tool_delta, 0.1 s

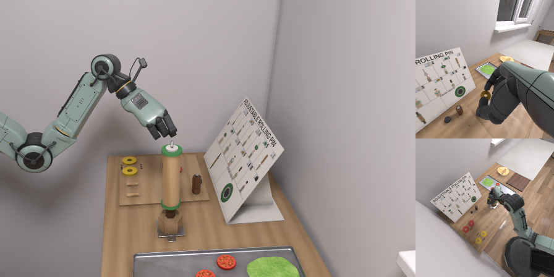R -88 575 1130, 40 87 30, 60 0 -80, 11, tips 22 34 129, 24 75 131, 8 53 80, -13 50 72. Camera 1643, 3 46 89, 100 -6 0

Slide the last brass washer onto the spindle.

R502537466499500501497t500502499i500497499m500500499r500500500
